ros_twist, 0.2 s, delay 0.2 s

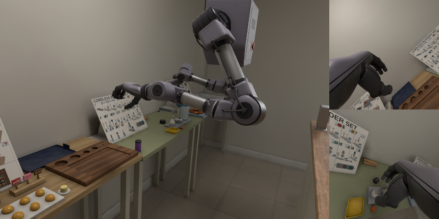R 440 -437 1048, 1 0 -100, 83 -55 1, 50, tips 15 14 124, 23 79 125, 5 79 125, -11 40 66, -27 38 60. L 370 279 1144, 67 -2 -74, -72 22 -66, 40, tips 15 -19 124, 23 -74 125, 5 -75 125, -13 -75 122, -34 -75 109. Base. Camera -223 1142 1393, 40 -88 -26, -90 -43 6

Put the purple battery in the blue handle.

right_twist: {linear: {x: 0.000, y: 0.000, z: 0.000}, angular: {x: 0.00, y: 0.00, z: 0.00}}
right_gripper: {position: 0.050}
right_thumb: {thumb_x: 0.000, thumb_y: 0.000, thumb_z: 0.000}
right_index: {index_x: 0.000, index_y: 0.000, index_z: 0.000}
right_middle: {middle_x: 0.000, middle_y: 0.000, middle_z: 0.000}
right_ring: {ring_x: 0.000, ring_y: 0.000, ring_z: 0.000}
right_little: {little_x: 0.000, little_y: 0.000, little_z: 0.000}
left_twist: {linear: {x: 0.000, y: 0.000, z: 0.000}, angular: {x: 0.00, y: 0.00, z: 0.00}}
left_gripper: {position: 0.040}
left_thumb: {thumb_x: 0.000, thumb_y: 0.000, thumb_z: 0.000}
left_index: {index_x: 0.000, index_y: 0.000, index_z: 0.000}
left_middle: {middle_x: 0.000, middle_y: 0.000, middle_z: 0.000}
left_ring: {ring_x: 0.000, ring_y: 0.000, ring_z: 0.000}
left_little: {little_x: 0.000, little_y: 0.000, little_z: 0.000}
cmd_vel: {linear: {x: 0.047, y: 0.262}, angular: {z: 0.46}}
